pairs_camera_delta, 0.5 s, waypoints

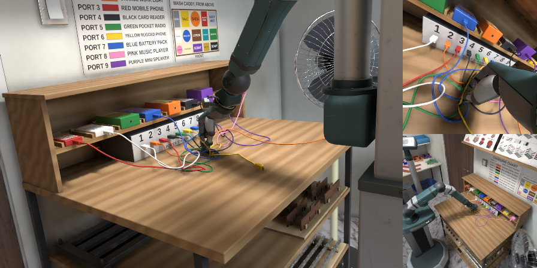R 14 37 1093, -8 98 17, -45 -19 87, 0, tips 15 36 125, 17 56 126, 7 44 63. Base. Camera 1117, -8 -96 -25

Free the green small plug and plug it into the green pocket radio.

position x=-7 y=+6 z=-8 rotation rx=-0.6 ry=+1.0 rz=+1.5 thumb thumb_x=+1 thumb_y=+15 thumb_z=-5 index index_x=+2 index_y=-15 index_z=-6 middle middle_x=+0 middle_y=+0 middle_z=+0 | base forward=+0 left=+0 turn_left=+0.0
